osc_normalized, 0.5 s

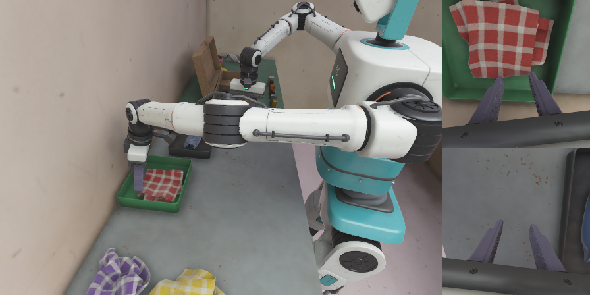R 407 -220 113, 0 0 -100, 100 -1 0, 50. L 659 181 53, 16 2 -99, -36 93 -4, 47. Base. Camera 260 681 624, 21 -78 -58, -96 -28 4

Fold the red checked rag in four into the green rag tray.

[0.000, 0.000, 0.000, 0.000, 0.000, 0.000, 0.22, 0.014, -0.002, -0.089, 0.014, 0.015, -0.072, 0.27, 0.000, 0.000, 0.000]
